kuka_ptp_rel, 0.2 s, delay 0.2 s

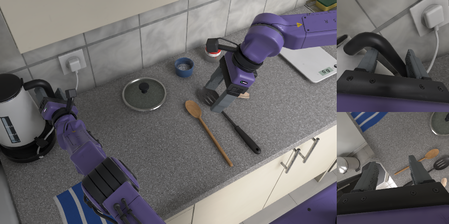R joints 138 35 61 108 112 65 -23, 474 -26 320, 18 40 -90, 91 -42 0, 66. L joints 96 13 13 44 -26 37 128, 852 322 164, 100 2 -9, -4 -75 -66, 58. Torso joints 843. Camera 31 367 992, 53 -31 -79, -50 -87 0

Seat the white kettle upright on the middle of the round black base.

R: PTP_REL {A1 0.10, A2 0.16, A3 -0.01, A4 0.19, A5 -0.03, A6 -0.01, A7 0.05}
L: PTP_REL {A1 0.54, A2 -0.11, A3 -0.04, A4 1.64, A5 1.21, A6 1.44, A7 -1.48}
L: GRIP(53.5)
